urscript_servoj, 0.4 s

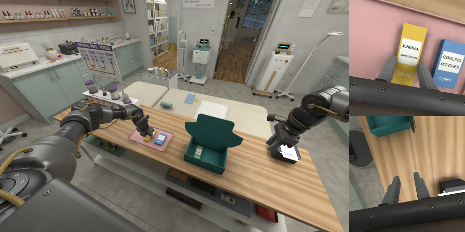R joints 98 24 -111 65 -70 22 43, 643 -247 235, 0 18 -98, 100 0 0, 30. L joints 69 46 -98 67 -48 -10 109, 605 444 21, 26 0 -97, 0 -100 0, 44. Torso joints 880. Base. Camera 128 34 735, 70 30 -65, 40 -92 0
servoj([1.7182, 0.4254, -1.9392, 1.1305, -1.2274, 0.3860, 0.7444]) # right
rq_move(186) # right
servoj([1.1967, 0.7956, -1.7120, 1.1627, -0.8445, -0.1711, 1.9106]) # left
rq_move(153) # left
set_torso([0.880])
set_base([0.000, 0.000, 0.0000])

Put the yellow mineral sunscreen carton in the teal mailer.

servoj([1.7188, 0.4284, -1.9376, 1.1362, -1.2274, 0.3837, 0.7466]) # right
servoj([1.2451, 0.8290, -1.6891, 1.2439, -0.9153, -0.1949, 1.9485]) # left
rq_move(160) # left
set_base([0.000, 0.000, -0.0002])
